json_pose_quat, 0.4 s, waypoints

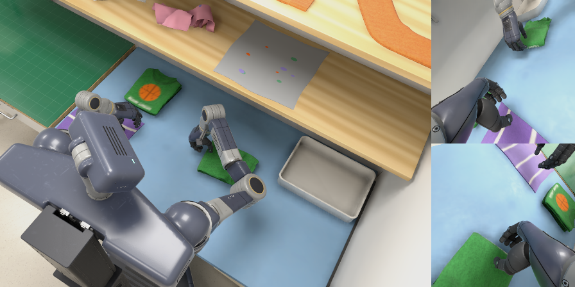R 504 -28 855, 5 -41 -91, -12 90 -41, 35, tips 15 22 124, 21 72 126, 4 72 126, -13 73 122, -28 75 109. L 411 262 908, 1 0 -100, -82 57 0, 37, tips 14 -21 124, 21 -73 125, 4 -73 125, -13 -73 122, -28 -76 109. Base. Camera -202 -395 2224, 47 22 -86, 50 -87 6
{"right": {"position": [0.504, -0.028, 0.855], "rotation": [0.013, -0.063, 0.975, -0.211], "gripper": 0.035, "thumb": [0.015, 0.022, 0.124], "index": [0.021, 0.072, 0.126], "middle": [0.004, 0.072, 0.126], "ring": [-0.013, 0.073, 0.122], "little": [-0.028, 0.075, 0.109]}, "left": {"position": [0.411, 0.262, 0.908], "rotation": [0.003, -0.466, 0.885, 0.001], "gripper": 0.037, "thumb": [0.014, -0.021, 0.124], "index": [0.021, -0.073, 0.125], "middle": [0.004, -0.073, 0.125], "ring": [-0.013, -0.073, 0.122], "little": [-0.028, -0.076, 0.109]}, "base": [0.000, 0.000, 0.000]}

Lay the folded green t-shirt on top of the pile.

{"right": {"position": [0.503, -0.031, 0.825], "rotation": [0.013, -0.064, 0.974, -0.217], "gripper": 0.036, "thumb": [0.015, 0.021, 0.125], "index": [0.021, 0.073, 0.126]}, "left": {"thumb": [0.015, -0.021, 0.124], "ring": [-0.013, -0.074, 0.122]}}
